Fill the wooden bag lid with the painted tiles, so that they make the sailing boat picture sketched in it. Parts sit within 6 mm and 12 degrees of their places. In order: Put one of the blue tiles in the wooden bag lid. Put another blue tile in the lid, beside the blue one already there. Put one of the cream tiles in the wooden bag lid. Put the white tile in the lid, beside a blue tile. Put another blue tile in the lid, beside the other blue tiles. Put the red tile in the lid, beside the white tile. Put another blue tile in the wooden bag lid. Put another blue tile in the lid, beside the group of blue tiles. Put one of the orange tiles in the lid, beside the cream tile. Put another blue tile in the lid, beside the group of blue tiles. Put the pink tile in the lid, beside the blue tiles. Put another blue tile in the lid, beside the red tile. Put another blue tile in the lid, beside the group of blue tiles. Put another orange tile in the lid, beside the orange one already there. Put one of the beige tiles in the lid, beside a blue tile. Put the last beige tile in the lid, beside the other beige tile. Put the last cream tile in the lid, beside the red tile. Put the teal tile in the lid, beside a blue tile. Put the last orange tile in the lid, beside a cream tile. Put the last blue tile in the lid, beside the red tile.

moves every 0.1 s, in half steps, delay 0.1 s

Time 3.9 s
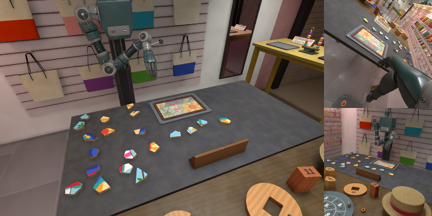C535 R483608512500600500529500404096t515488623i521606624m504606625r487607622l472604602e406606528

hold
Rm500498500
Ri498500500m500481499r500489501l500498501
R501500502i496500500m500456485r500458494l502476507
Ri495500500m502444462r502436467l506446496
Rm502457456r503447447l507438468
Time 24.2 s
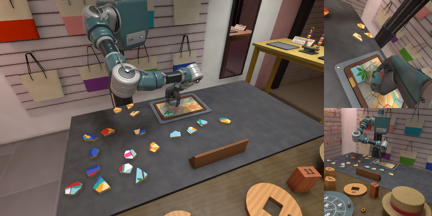C535 R512625440500600500423500563025t515518624i515571626m506545564r490542558l478541552e465564388

hold
hold
R498502501
R494504500502502499500
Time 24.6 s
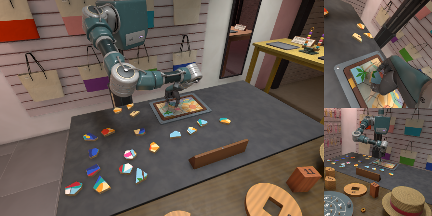C535 R512625441500600500423500563025t515518624i515571626m506545564r490542558l478541552e465564388

R490510501
R490514501502502499500
R492522503
R498526501
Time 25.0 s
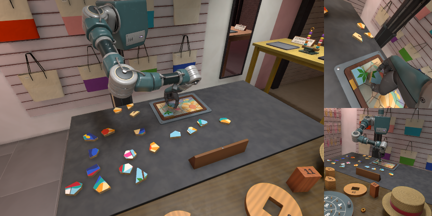C535 R510628440500600501423499564025t515518624i515571626m506545564r490542558l478541552e462565387

R501524502
R499520503
R499514503
R499512503
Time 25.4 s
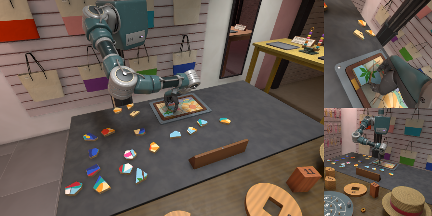C535 R510633440500600501423499564025t515518624i515571626m506545564r490542558l478541552e462567389

R501508502
R499506504
hold
R499502503
R501502502
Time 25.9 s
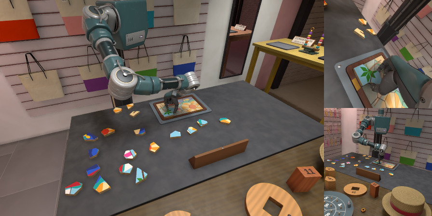C535 R510634440500600501423499564025t515518624i515571626m506545564r490542558l478541552e462568389

hold
Rt501506500i500494499
Rt500502500i500498500
Rt500499500i500501500
Rt500499500i500501500
Rt500498500i500502500
Rt500497500i500502500
R499498503t500494500i500508500m500500502r500500501l500500501
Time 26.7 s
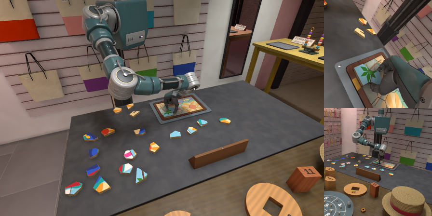C535 R510634440500600501423499564027t515517625i515573626m506545564r490542558l478541552e462568389

R499492503t500494500i500510500m500499505r500499504
R499484503t500497500i500507500m500499507l501497503
R499470503m500499507l501497504
R495460504500498500500m500500505r500500502
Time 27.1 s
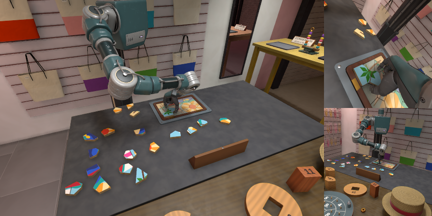C535 R510632440500600501423499564037t515511625i515582626m506543570r490541561l479539554e462567388

R475462508500488500500r500500502
R450472515498474501500r500500502l501500501
R417480522498456501500m500500501r500500502l501501501e484488484
R390486530498440501500r500500502e483492487
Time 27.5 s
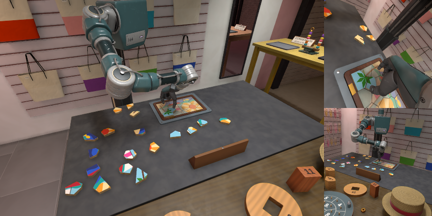C535 R503625442501600501416500554037t515511625i515582626m506544573r490540564l479538557e460564385

R369494532499430503500r500500502l500501501e482498489
R362502537499426503500l500500501e497490492
R360514536499424503500l500500501e508494499
R364522534499426503500l500500501e527494510
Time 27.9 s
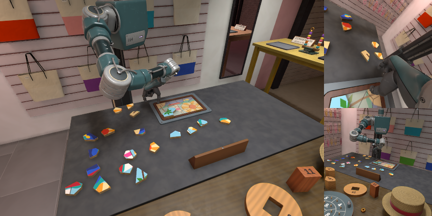C535 R476624448501600500400501507037t515511625i515582626m506543574r490540566l479539558e459563384

R375528530501434502500e529510522
R395528526501444502500e525524529
R428522518499462503500e513530525
R463514510498480501500
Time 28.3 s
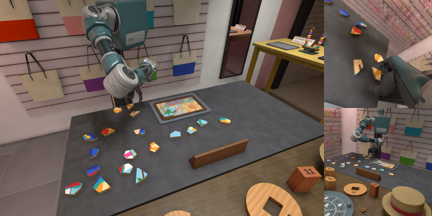C535 R452630453500600500407500463037t515511625i515582626m506543574r490541566l479539559e463567389

R487506506
R497502503501498502500
hold
R501502502500500500500
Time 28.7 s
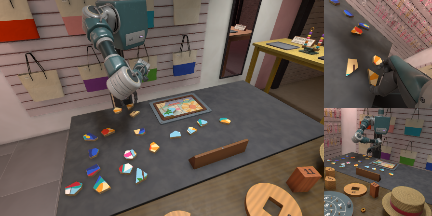C535 R449631454500600500409500458037t515511625i515582626m506543574r490541566l479539559e464568390

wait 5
R499500503
hold
hold
R499504504t500504500i500496500
R500510506
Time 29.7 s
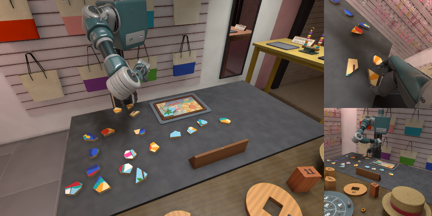C535 R449632454500600500409500458037t515511625i515582626m506543574r490541566l479539559e463568390

R502516506t500504500
R501518504t500504500i500495500
R499516504t500504500i500494500
R499512504t500504500i500494500
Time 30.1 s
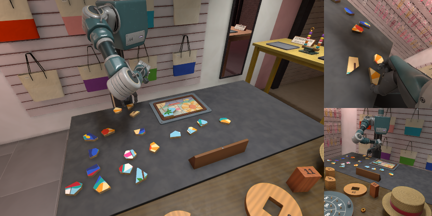C535 R449635454500600500409500458029t515516625i515577626m506543574r490541566l479539559e463569391

Rt500504500i500493500
R501502502t500504500i500493500
Rt500505500i500496500
R501498502t500504499i501494498
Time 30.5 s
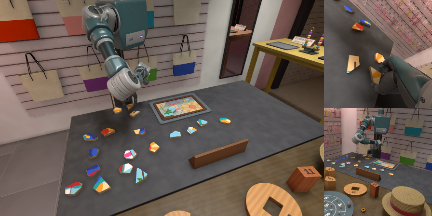C535 R449636454500600500409500458023t516519625i515572626m506543574r490541566l479539559e463570391

R501492502t500507499i501491498m500500497r500500497l501501498
R499484503
R501470502t500509498m500500497l501500497
R505458502500504500500m500500497r500500497l500500498
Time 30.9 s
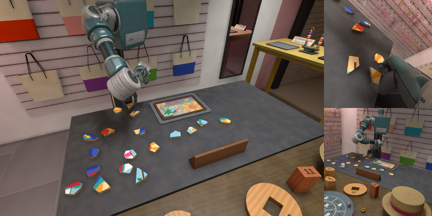C535 R449634454500600500409500458023t515519625i515570626m506544572r490541564l479539558e463569391

R522460501500520500500i501492498m500500497l500500498
R544472500500542500500
R575480497500568500500t501508499m500500497r500500497l501501498
R599482493499592498500
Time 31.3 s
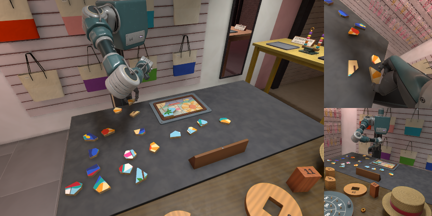C535 R454627454500600500404500471022t515519624i515570625m506544569r490540561l479539555e463565387

R616482492499606498500m500500497r500501497l500501498
R620484492499610498500
R622488492499612498500
R622494492499612498500
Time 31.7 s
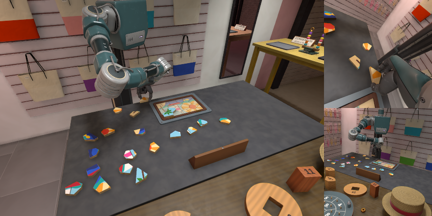C535 R479623452500600499413500550022t515519624i515570625m506544565r490541558l478541553e453561381

R622498492499612498500
R620500492499612498500e477506495
R620504492499612498500e485506499
R620508492499612498500e491512503
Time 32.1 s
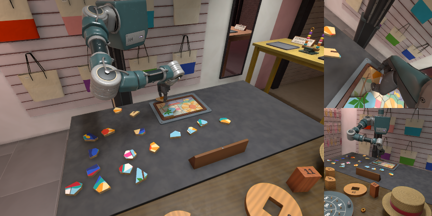C535 R505622450499600499476501597022t515519624i515570625m506544565r490541558l478541553e449562380

R618512493499610496500e499516509
R614516494499606496500
R610518494499602496500
R606520495499600498500
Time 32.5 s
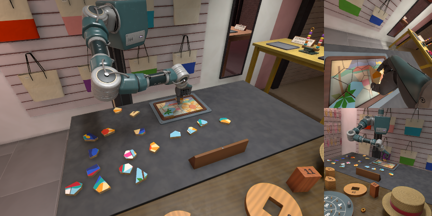C535 R529625447499600499551501586022t515519624i515570625m506544565r490541558l478541553e451566383

R595520499499590498500
R580520500499576496500
R553516501499552496500
R528510503499528496500
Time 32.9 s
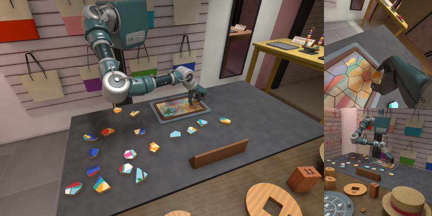C535 R548628446499600501590500543022t515519624i515570625m506544565r490541558l478541553e457574391

R510504505497510499500
hold
R499502504
hold
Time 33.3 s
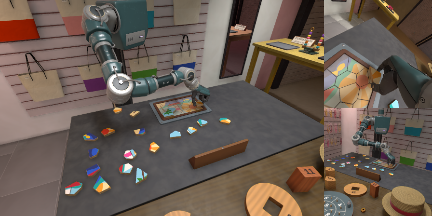C535 R550629446500600500594500535022t515519624i515570625m506544565r490541558l478541553e458575392

hold
hold
hold
R503504503500502500500
R507508502500504500500
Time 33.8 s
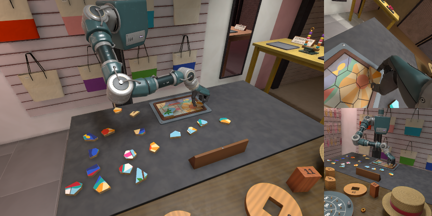C535 R550630446500600500594500535022t515519624i515570625m506544565r490541558l478541553e458575392

R504514501
R503516501502502499500
R499516503502500495500
R496510501503500490500
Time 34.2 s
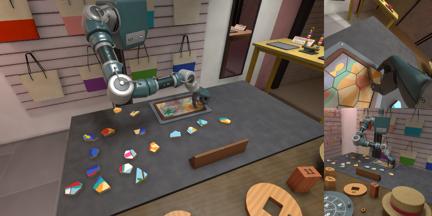C535 R551633446501600501594499534022t515519624i515570625m506544565r490541558l478541553e457577394

R494506502503500490500
R496504501503500490500
hold
hold
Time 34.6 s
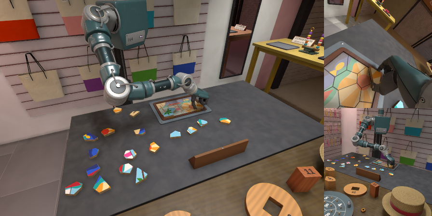C535 R551633446507600503594492534022t515519624i515570625m506544565r490541558l478541553e453579393

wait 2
Rt501507499i500494499m500501499r500501499
Rt500502500i500498500m500501500
R499502503500502500500t500499500i500501500m500499500r500499500
Rt500499500m500499501r500499500
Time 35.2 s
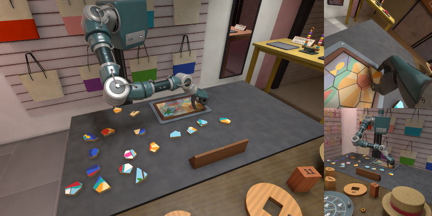C535 R551633446507600503594492534024t515518624i515570625m506544565r490542557l478541553e453579393

R499502503500500500500t500498500i500502500
R501500502t500498500i500503500
R501494502t500494500i500508500m500500501r500500501l500500501
R501486502t500493500i500513500m500500505r500500503l500499504
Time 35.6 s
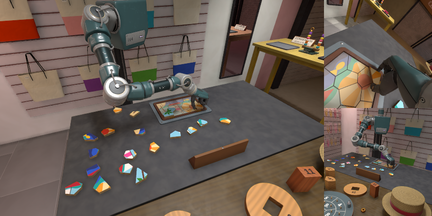C535 R551633446508600504594491533026t515516624i515572625m506543565r490541558l478541553e453579393

R499472503t500496500i500509500m500500506r500499504
R496462499500498500500i500504500m500500506l500500503
R481464483500492500500m500500504r500500502l500500502
R464474462498484501500r500500502
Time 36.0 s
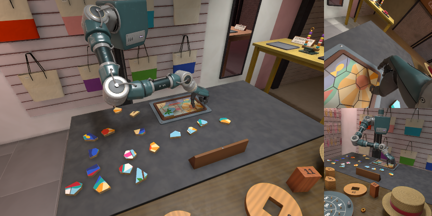C535 R550629445508600504594491534037t515511624i515583625m506543571r490540562l478540557e453577392

R438480430499474503500r500500502l500500502
R417482408499464503500m500501501r500500502
R405484395499460503500r500500502l501500501
R402488394499458503500r500500502
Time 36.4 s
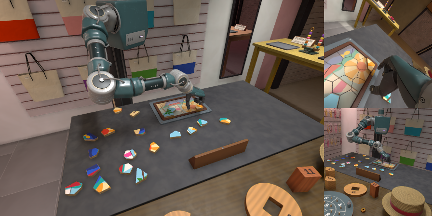C535 R539624432506600503586493550036t515511624i515582625m506543574r490540564l478540559e442567381

R401490392499458503500
R401494390499458503500l500499501
R400498388499456503500
R398502387499456503500e440472493
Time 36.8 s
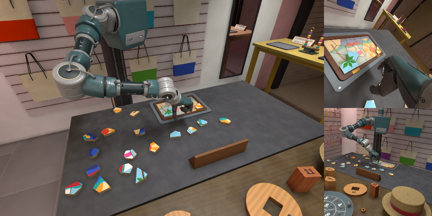C535 R516622406503600503565495575037t515511624i515582625m506544574r490540566l479539559e420554373

R396504388497456503500e454474495
R395508386497454503500e463478498
R395512386497454503500e477486500
R394514384496454501500e485492501
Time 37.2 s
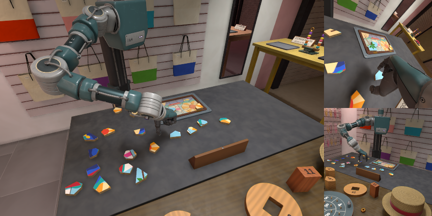C535 R494624382501600503538497592037t515511624i515582625m506544574r490540566l478539560e412550373

R395518386496454501500e497494499
R394522388497456503500e509496497
R406524399497460503500
R420522415496466501500
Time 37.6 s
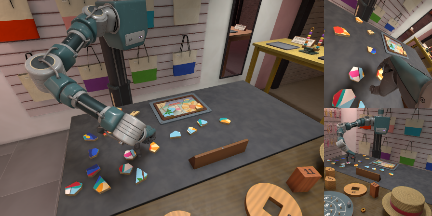C535 R473628358501600501508499600037t515511624i515582625m506544574r490540566l478539560e412549372

R445516445496476501500
R469510472497486503500
R489504491
hold
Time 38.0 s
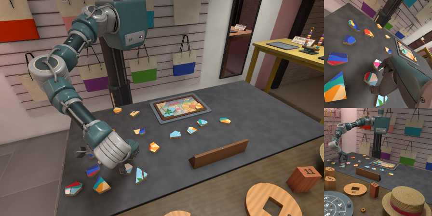C535 R464631347501600500493500600037t515511624i515582625m506544574r490540566l478539560e414550372

hold
hold
hold
R499504503t500505500i500495500
R498510501
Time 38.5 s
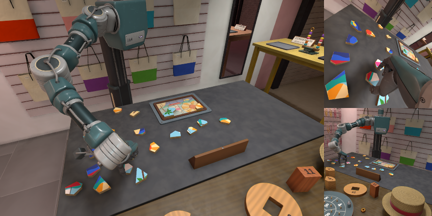C535 R463631347500600500493500600036t515512624i515582625m506544574r490540566l478539560e414550372

R496520501501498502500i500495500
R497524503t500504500i500495500
R499520504t500504500i500495500
R499512503i500495500
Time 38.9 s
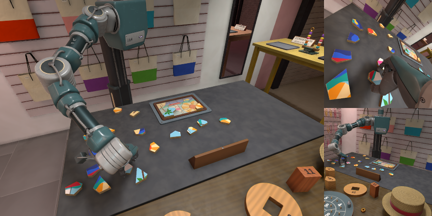C535 R463636347499600500492499600027t515517624i515575625m506544574r490540566l478539560e417552373

Rt500504500i500495500
Rt500504500i500495500
R501498504t500504500i500495500
R501496504t499502499i500497499
R501490504t500506499i501494499m500500497r500500498l501501498
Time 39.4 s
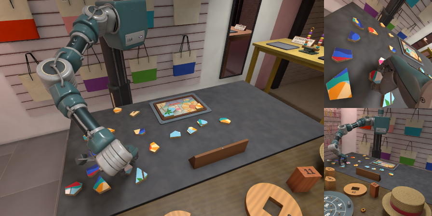C535 R463637347499600500492500600022t516520625i515571626m506544574r490540566l478539560e417553373

R499482504r500500497
R499466504t501508499i501493499m500500497l501500497
R501456510500502500500m500500497r500500497l500500497
R512458528500510500500m500500497r500500497
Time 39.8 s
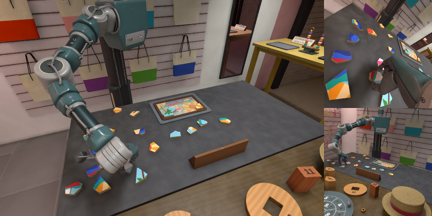C535 R463633347499600500492500600021t515521624i516570625m506544571r490540563l479540558e415551373

R523470555500520500500m500500497r500500497l500500498e465482502
R542476591500532500500i500492499m500500497r500500497l500501498e455482505
R556478620500542500500m500500497r500501498l500501498e453480506
R565480638500548500500m500500497l500501498
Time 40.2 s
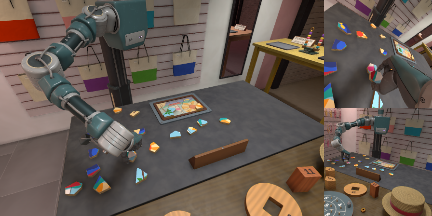C535 R469626360499600500509500600021t515521624i515570626m506544567r490540560l479540554e405546373

R567484646499552498500
R569490650501552497500i501493498r499501499l500501499
R568494648501552497500
R567500646501552497500
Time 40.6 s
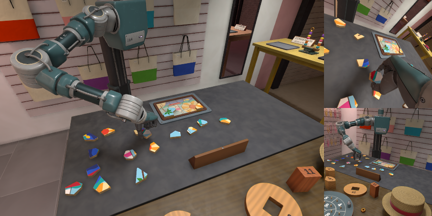C535 R483623390499600500544501590021t515521624i515570626m506544565r490541558l478541553e400546375

R566504642499550498500
R562508637500548500500e542532498
R562510631501546497500e552546503
R560514630501544497500e560570515
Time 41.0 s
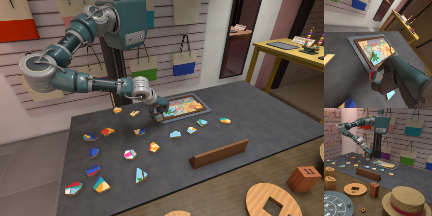C535 R496624418499600499572502569021t516521624i515570625m506544565r490542558l478541553e409553375

R558520630499544498500e565600535
R555522623499544498500
R550520608499540498500
R536514572499528498500
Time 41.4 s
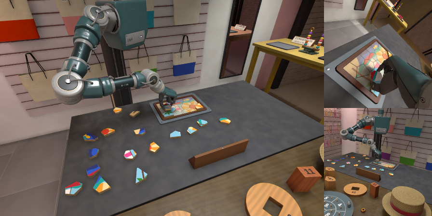C535 R508627444500600500590500544021t516521624i515570625m506544565r490542558l478541553e422574384

R519508538499516498500
R506504513
hold
R499502503
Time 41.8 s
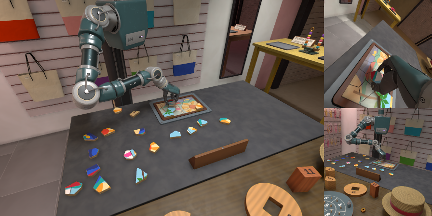C535 R512629451500600500594500535021t516521624i515570625m506544565r490542558l478541553e425580388

hold
hold
hold
hold
R502502506499498503500
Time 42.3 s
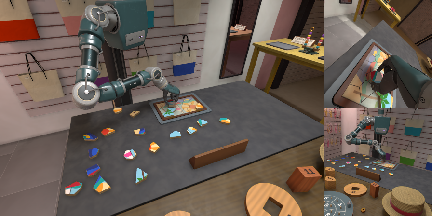C535 R511629451501600500594499535021t516521624i515570625m506544565r490542558l478541553e425580388

R503504508499496503500
R503506508
R501508504
R499510503
